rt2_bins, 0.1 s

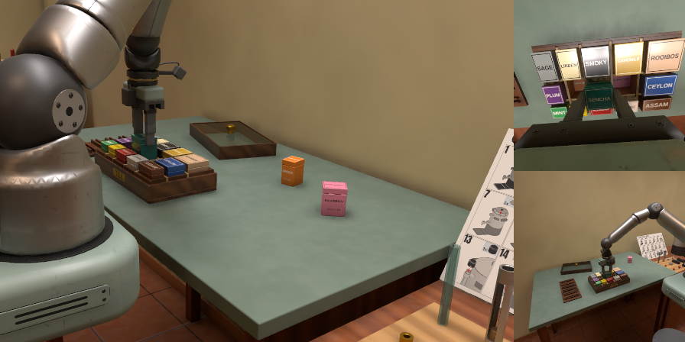R 380 462 98, 0 0 -100, 4 -100 0, 47. Base. Camera -112 -650 411, 56 77 -31, 81 -58 4

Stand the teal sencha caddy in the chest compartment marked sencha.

0 127 128 121 128 128 128 169 128 128 128
